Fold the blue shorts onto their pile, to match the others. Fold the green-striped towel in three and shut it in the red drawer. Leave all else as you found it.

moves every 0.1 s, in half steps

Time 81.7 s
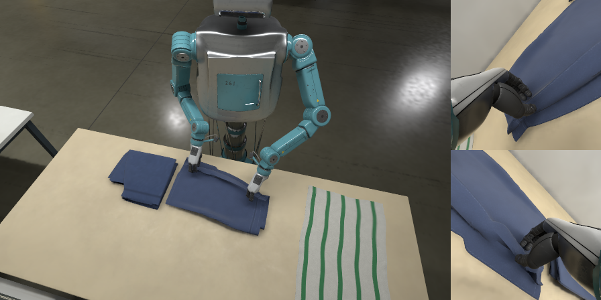C552 R458773436500600500463500407019t515530624i521563625m504564625e435713525 L528772398499600500548500588018t515469624i521438625m504436625e597699458

R501500506t500505500i500495500m500495500 L502500504t500495500i500505500m500505500
Ri500495500m500495500 L502500504i500505500m500505500e506496495
R502500504t500504500i500494500m500495500 L502500504t500496500i500505500m500505500
Rt500505500i500494500m500495500 Lt500495500i500505500m500505500
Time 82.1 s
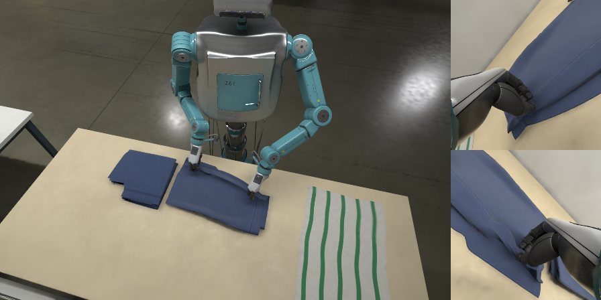C552 R459773437500600500463500407010t515533625i521558626m504558625e435713525 L529772399499600500548500588007t515464624i521443625m504442625e598699458

Rt500506500i500493500m500495500 Lt500495500i500505500m500505500
Rt500506500i500492499m500495500 Lt500495500i500505500m500505500
Rt499506499i500492498m500495500 Lt500495500i500506500m500506500
Rt499506500i500494498m500495500 Lt500494500i500506499m500506500
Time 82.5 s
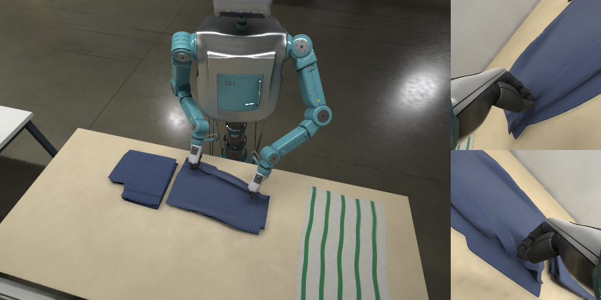C552 R459773437500600500463500407000t515539625i522550625m504552626e436713525 L529772399499600500548500588000t515461625i522447626m504448626e598698458

Rt500506500m500495500 Lt500493499i500507498m500506499
Rt500507499m500495499 Lt500492498i499506498m500503499
Rt501508498m500498499 Lt502480492i498514494m501506496
Rt502518493i498489496m500495497 Lt503469485i497522490m501510494
Rt504529486i497481491m501491494 Lt504464481i496526487m501511493
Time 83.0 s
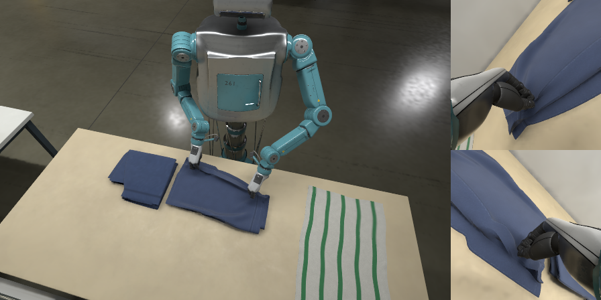C552 R459773437500600500463500407000t515543625i522550626m504548625e436713525 L528772399499600500548500588000t515460625i522448626m505452625e598698458

Rt504533483i496478489m501489494 Lt504464482
Ri497478489 Lt506467483
Rt505529484 Lt507474486i498516491
Rt505529485
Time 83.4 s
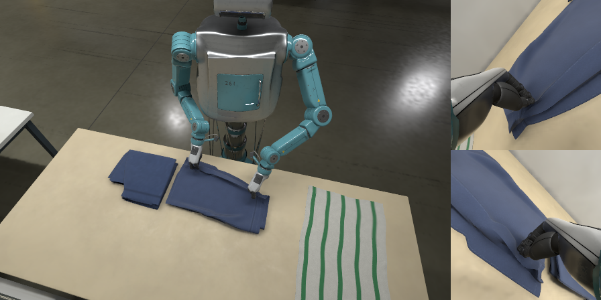C552 R459773437500600500463500407000t513547623i522549625m504546624e436713525 L529772399499600500548500588000t512451622i521457623m502452624e598698458

Lm503510495
Li498516491
hold
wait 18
R501498508494500503500 L503498508496500502500
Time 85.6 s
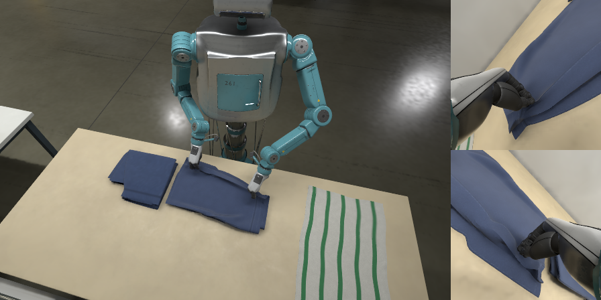C552 R459773437500600500463500407000t513547623i521549625m504546624e436713525 L529772399499600500548500588000t512451622i521457623m502452625e598698458

R503496514488500503500 L507496513490500505500
R506496522484500505500 L512496521485500507500
R506496524483500508500 L512496521483500510500
R506498522485500507500e505486532 L510496519485500509500
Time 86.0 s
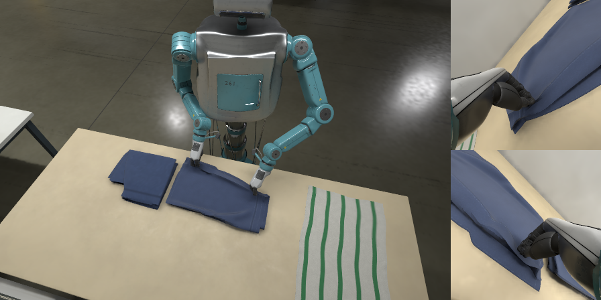C552 R459772440497600492463491407000t513547623i521549625m504546624e437711532 L530771402496600492548509587000t512451622i521457623m502452625e603701464

R506498518486500505500e498488520 L509496515489500507500
Re495494511 L505498510492500505500
Ri497478489
hold
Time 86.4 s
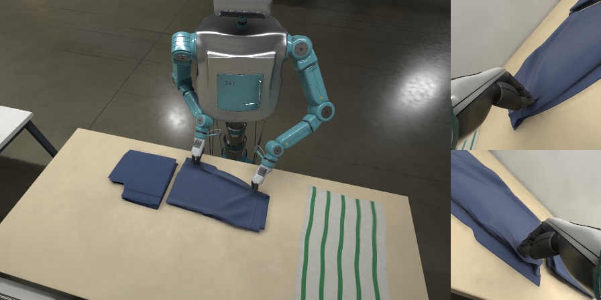C552 R460772443494599484464483408000t513547623i521549625m504546624e437710535 L531770404491598485547518586000t512451622i521457623m502452625e605702469

hold
hold
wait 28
R503500508496500500500 L503502506498500500500
R503502516494500503500 L507502511494500503500
